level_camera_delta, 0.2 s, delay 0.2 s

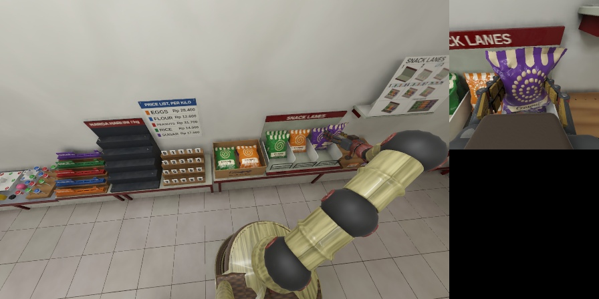R 695 712 665, -9 40 91, 100 0 10, 83. Base. Head -6 53. Camera 1791, 0 80 60, 100 0 0

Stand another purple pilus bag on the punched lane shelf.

R498500501501500500499 B500500500
